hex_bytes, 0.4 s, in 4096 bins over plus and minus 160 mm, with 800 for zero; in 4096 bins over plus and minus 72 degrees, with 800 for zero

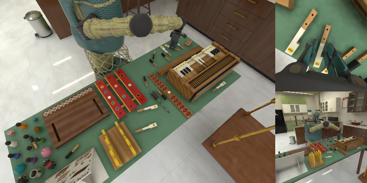R 315 865 956, 0 100 0, -54 0 -84, 32. Base. Camera 890, -1 87 49, 100 1 0

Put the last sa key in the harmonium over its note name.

7FF7FA802800800800F20800800800
